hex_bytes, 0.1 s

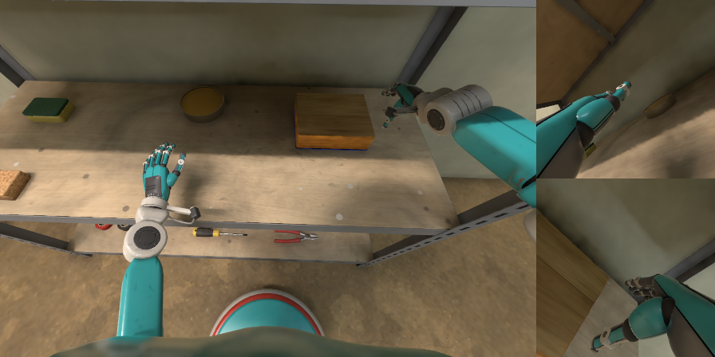R 264 338 374, -14 93 33, 10 -32 94, 63, tips 10 -8 81, 14 69 82, 3 70 83, -8 70 80, -19 69 68. L -189 378 242, 13 62 77, 24 73 -63, 12, tips 45 -58 57, 20 -77 77, 4 -82 82, -13 -77 78, -28 -65 67. Head 2 60. Camera 436, 0 87 50, 100 0 0

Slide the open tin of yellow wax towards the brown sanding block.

7F78198117FE7E37F900080080080080080080080080080080080080080080080082479D88A7A77AD8C6CFD800800800800800800800800800800800800800800800800800
